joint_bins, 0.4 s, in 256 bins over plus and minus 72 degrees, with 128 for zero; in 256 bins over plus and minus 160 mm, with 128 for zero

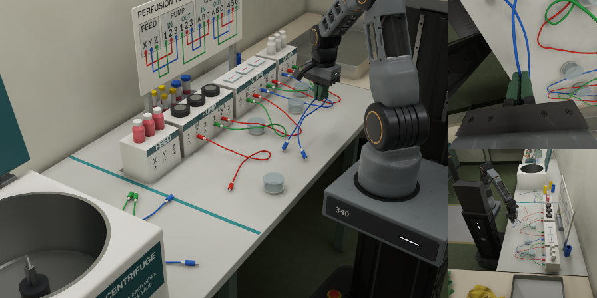R joints 125 22 112 0 45 58, -181 -340 148, 0 0 -100, -7 -100 0, 3. Torso joints 464. Base. Camera 1169 426 903, -65 -55 -53, -64 77 -2

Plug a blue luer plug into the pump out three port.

135 154 116 128 114 121 0 128 128 128 128
